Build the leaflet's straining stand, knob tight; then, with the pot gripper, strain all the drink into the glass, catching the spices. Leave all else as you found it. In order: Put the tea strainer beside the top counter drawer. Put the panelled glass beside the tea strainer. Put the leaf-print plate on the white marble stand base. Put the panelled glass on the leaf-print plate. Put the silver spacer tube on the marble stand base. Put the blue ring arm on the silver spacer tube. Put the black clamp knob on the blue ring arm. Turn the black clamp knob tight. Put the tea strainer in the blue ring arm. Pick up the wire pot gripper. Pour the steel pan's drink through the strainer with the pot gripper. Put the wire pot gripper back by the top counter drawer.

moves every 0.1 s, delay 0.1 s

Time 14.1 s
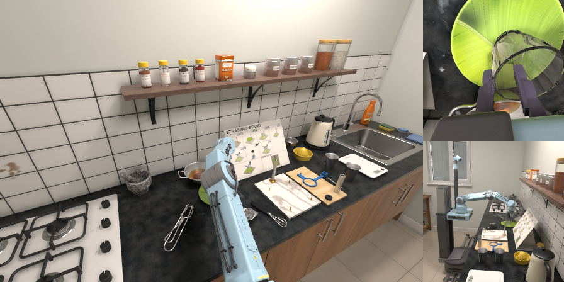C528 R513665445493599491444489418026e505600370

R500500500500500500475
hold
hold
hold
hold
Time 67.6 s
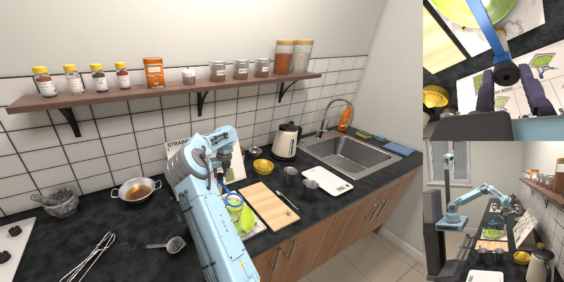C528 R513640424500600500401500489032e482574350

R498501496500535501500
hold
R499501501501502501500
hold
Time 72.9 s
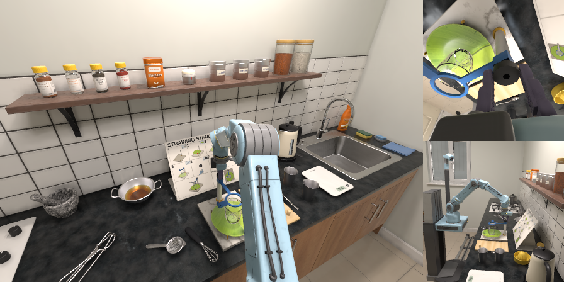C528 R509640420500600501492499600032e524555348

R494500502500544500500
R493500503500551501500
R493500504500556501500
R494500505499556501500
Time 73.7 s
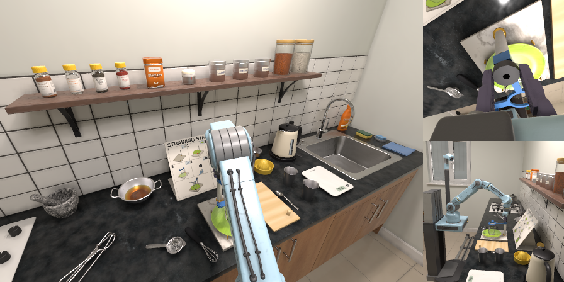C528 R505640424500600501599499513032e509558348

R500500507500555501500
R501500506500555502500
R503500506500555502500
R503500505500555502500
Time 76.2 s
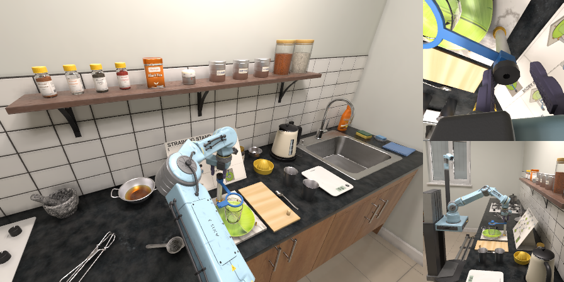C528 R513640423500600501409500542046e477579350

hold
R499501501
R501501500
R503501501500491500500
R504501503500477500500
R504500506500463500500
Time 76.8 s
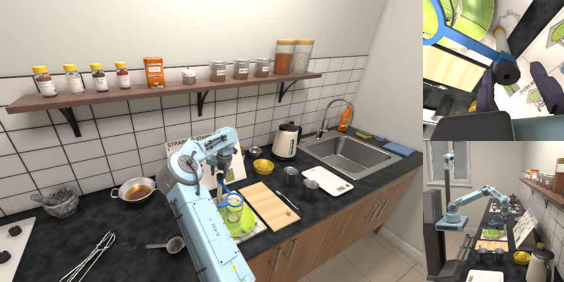C528 R514640423500600501406500533046e478578349

R502500509500452500500
R499500510500447500500
R497500509500446499500
R495499508500445499500
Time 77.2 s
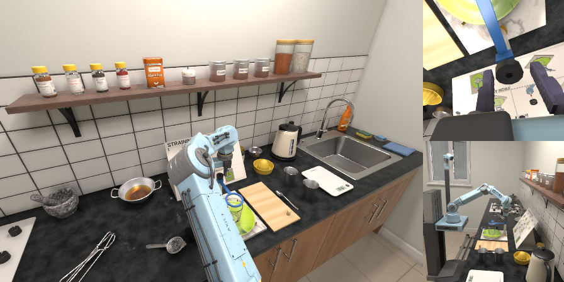C528 R514640426499600501407500463046e486573351

R493500508500445500500
R492500507500445500500
R491500504500446500500
R490499502500445500500
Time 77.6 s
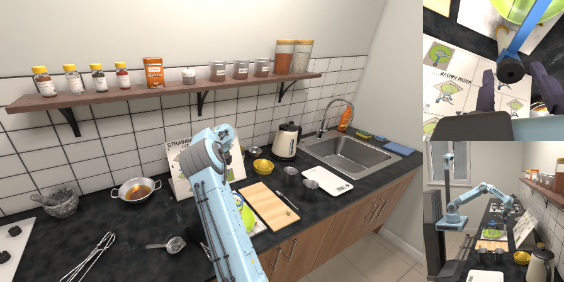C528 R511640430500600501465500406046e493569352

R490500500500445500500
R491500498501445500500
R491500495501444499500
R492499494500445499500
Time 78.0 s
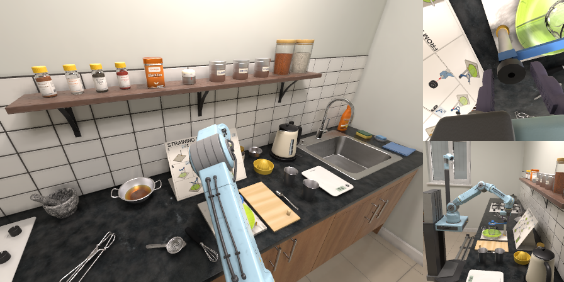C528 R507640429499600501546501411046e499566351

R493500493500446499500
R495500492500446500500
R497500490500445500500e511490495
R499500490500445499500
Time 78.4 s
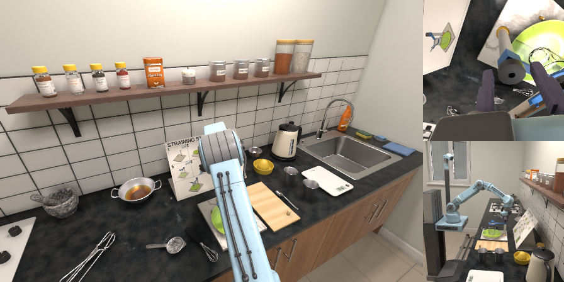C528 R504640426499600501596501473046e504561350

R500500490500445499500
R503499490501445500500
R505500491500445500500
R506500492500445499500
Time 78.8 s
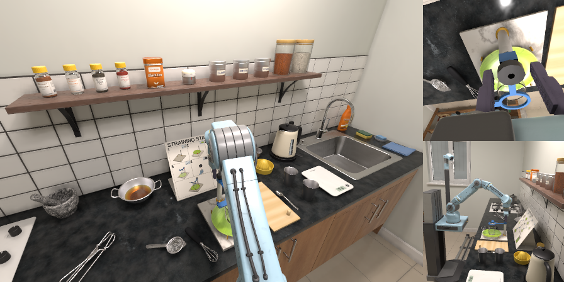C528 R505640422499600501585500553046e511557347

R508500494501445499500
R509500495501445500500
R510500498500445500500
R508501501500458500500
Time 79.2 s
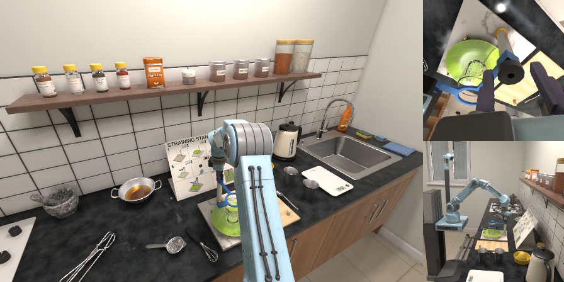C528 R508640419500600501518499598046e520554346

R504500504500480500500
R500499504
R499500502
hold
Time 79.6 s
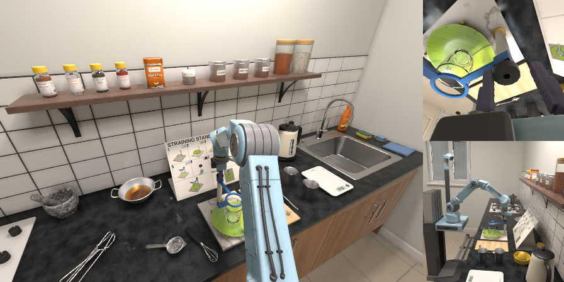C528 R510640420500600500490500600046e524555348

hold
R499500501500500500460
R499500501500500500460
R499500501500500500460
R500500501501500500467
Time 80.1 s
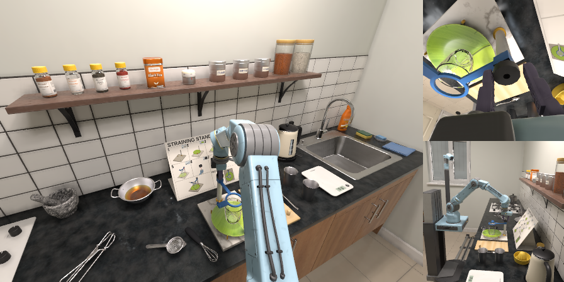C528 R510640420500600500490500599033e524555348

hold
hold
hold
hold
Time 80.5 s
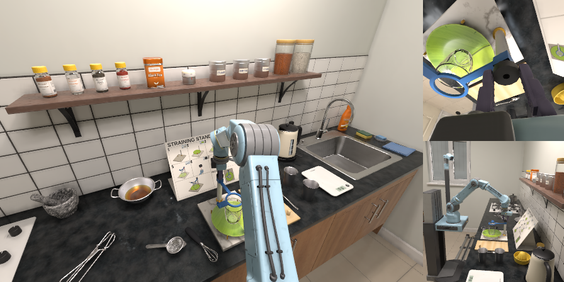C528 R510640420500600501490499599032e524555348

R497500501500515500500
R495500501500532501500
R493500502500544501500
R493500503500552501500
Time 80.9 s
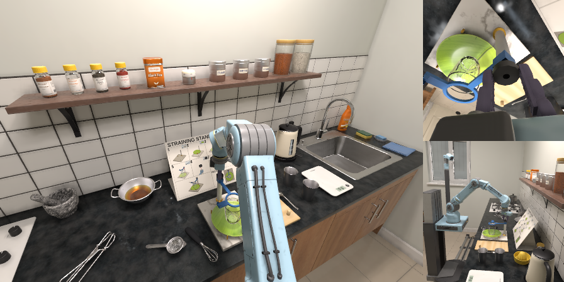C528 R508640421500600501521500598032e522555347

R493500504500554501500
R494500505500555501500
R495500506500555501500
R496500507499555501500
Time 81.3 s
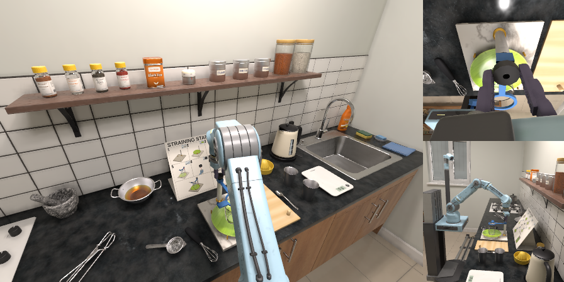C528 R506640422500600501585499552032e514556347

R497500507499555501500
R499500507500555501500
R500500507500555501500
R501500507500556502500
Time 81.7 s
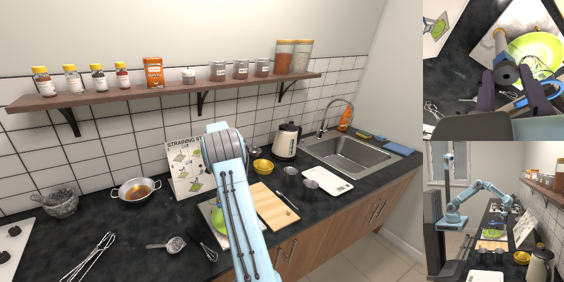C528 R506640426501600501596500473032e506560349

R503500506500556502500
R503500505500555502500
R504501504500555502500
R505501502500556501500e484510502
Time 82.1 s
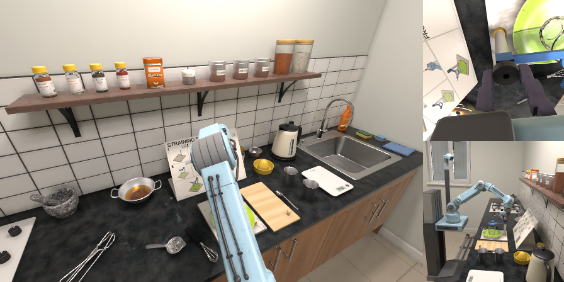C528 R508640428500600500545500411032e500564350

R505501501501556501500e483510501
R505501500501555501500e484509500
R505501498501555501500
R504501497501556501500
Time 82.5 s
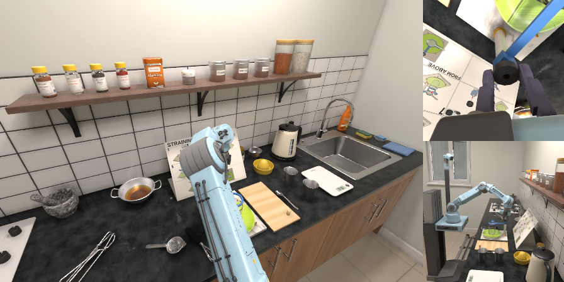C528 R511640428500600500465500406032e493568351

R503501496501555501500
R502501495501556501500
R501501494500556501500
R500501494500556501500
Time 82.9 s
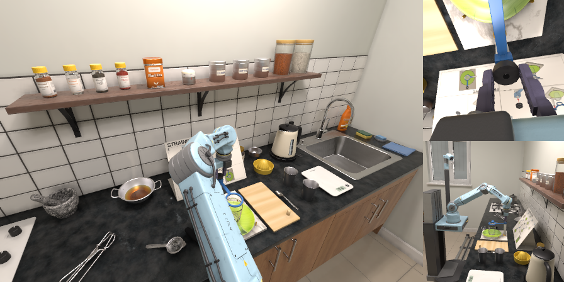C528 R513640426500600500407500463032e487572351

R498501494500555501500
R497501494500551501500
R497501497501532501500
R498501500501512500500
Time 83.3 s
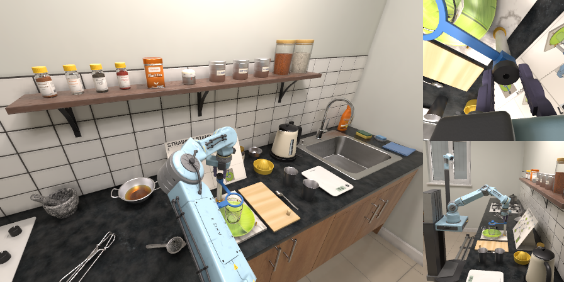C528 R513640423500600500407500537032e479578350

hold
hold
R499501501500500501514
hold
hold
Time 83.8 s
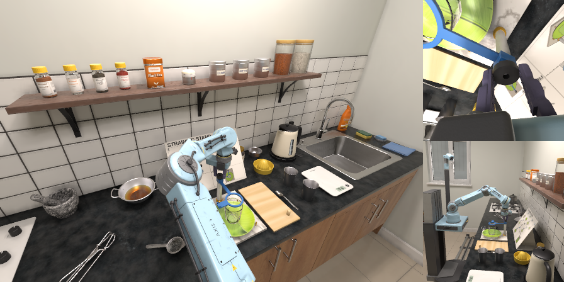C528 R513640423500600500409500542032e478579350

hold
hold
R500501501
R502501500501497500500
R503501502501484500500
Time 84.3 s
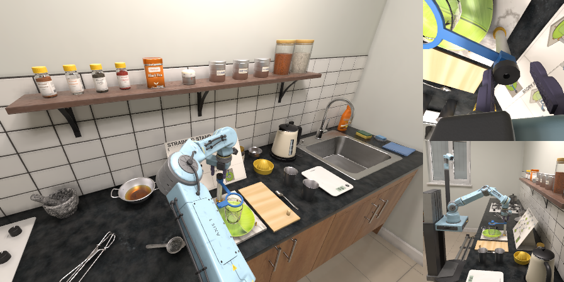C528 R513640423500600500409500542046e478579350

R504501504500470500500
R503500508500457500500
R501500510500449500500
R498500509500445499500
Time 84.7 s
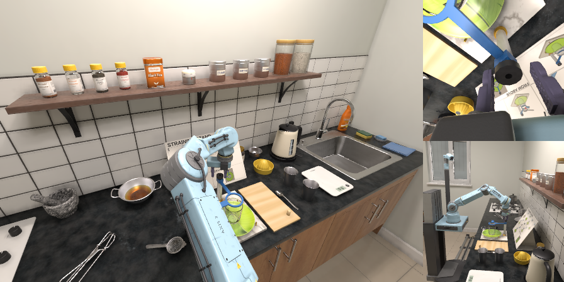C528 R514641424500600501400500503046e482575350

R496499509500445499500e516492503
R494499508500445500500e516493503
R493500507500445500500e516493502
R492500505500446500500
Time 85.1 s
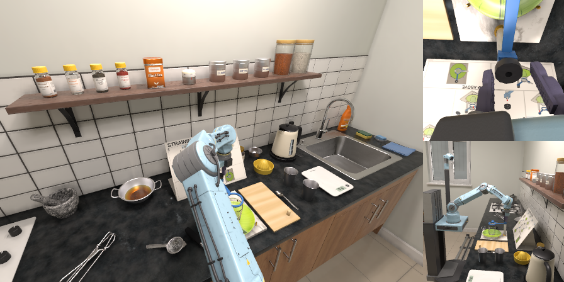C528 R513640428500600501430500428046e490571352

R490499503500445500500
R491500501500446500500
R490500499501445500500
R490500497501445499500
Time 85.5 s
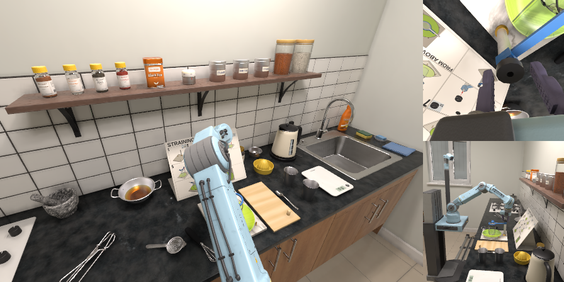C528 R509640430499600500505500400046e497567352

R491500495500445499500
R493500494500445499500
R494500492500445500500
R495499490500445500500
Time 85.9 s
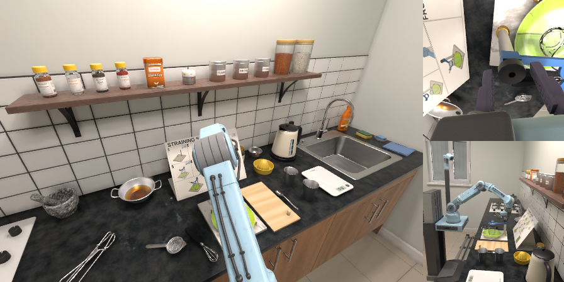C528 R505641428500600501577501436046e502563350

R498500490500445499500
R500500490501445499500
R502500490501445500500
R504500491500445500500
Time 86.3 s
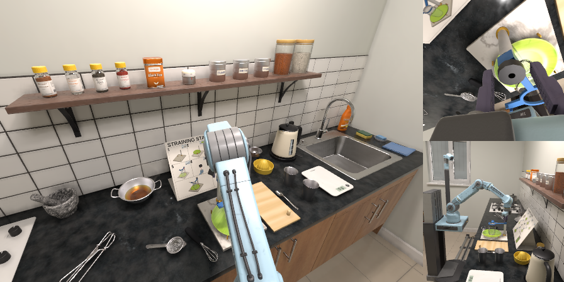C528 R504640424500600501599500514046e508558348

R506500492500445499500
R507500493500446499500
R508500494500445500500
R510500497500444500500
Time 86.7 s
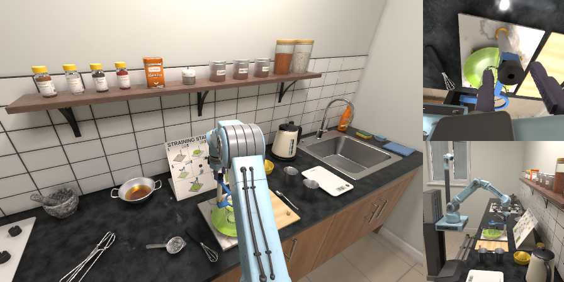C528 R506640420500600500557500582046e517555347

R510500499501449500500
R506500502501468500500
R502500504500488500500
hold
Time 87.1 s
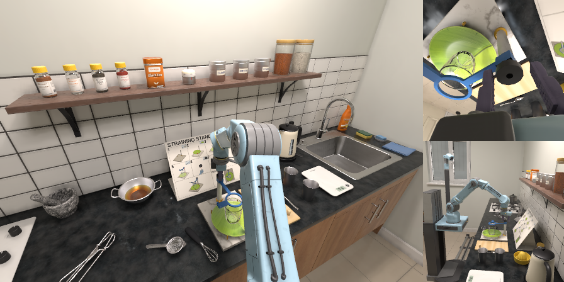C528 R509640420499600501492499600046e524554347

R499500501
hold
hold
R500500501500501500460
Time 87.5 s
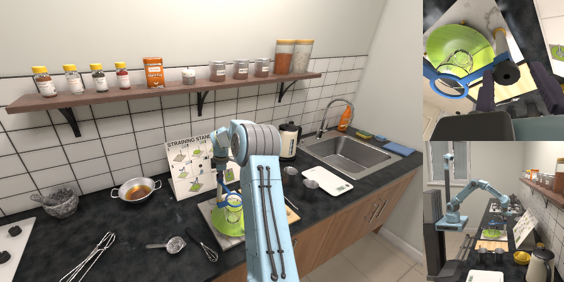C528 R509640420500600500490500599046e525555348

R500500501500501500460
R500500501501500500460
R500500501501500500466
hold
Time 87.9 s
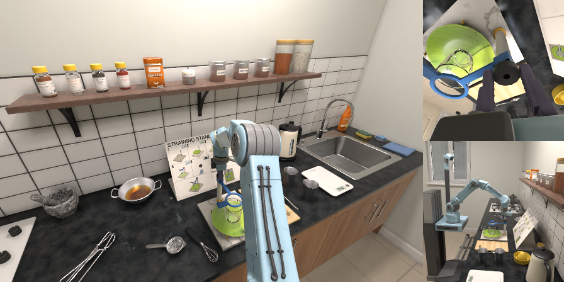C528 R510640420500600501490499599033e524555348

hold
hold
hold
R498500501500515500500
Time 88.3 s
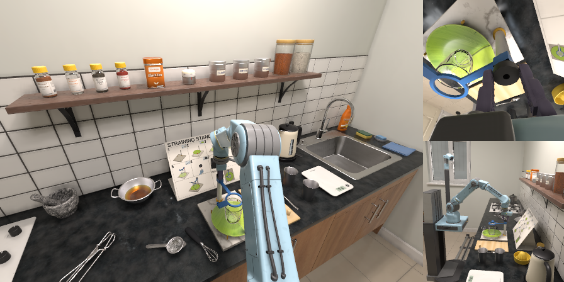C528 R510640420500600500490500600032e524555348

R495500501500531500500
R494500502500544501500
R493500503500552501500
R493500504500555501500
